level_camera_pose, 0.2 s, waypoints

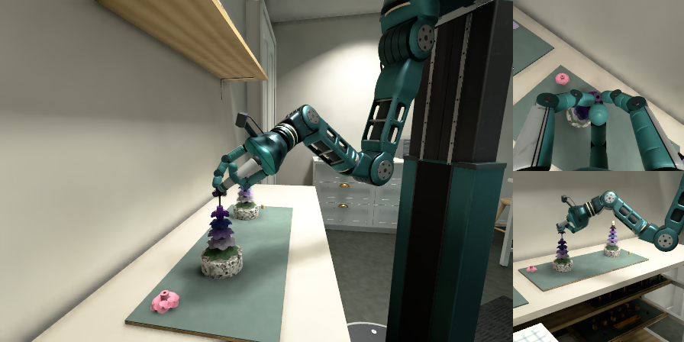R -74 120 482, -79 61 -6, 0 9 100, 17, tips 0 -16 142, 11 7 153, 19 -11 99. Camera 1149, 0 18 98, 100 1 0
R482530370421561494500509600017t500500500i500500500m500500500

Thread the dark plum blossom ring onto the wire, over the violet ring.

R482532370421561494500509600002t500504498i495497497
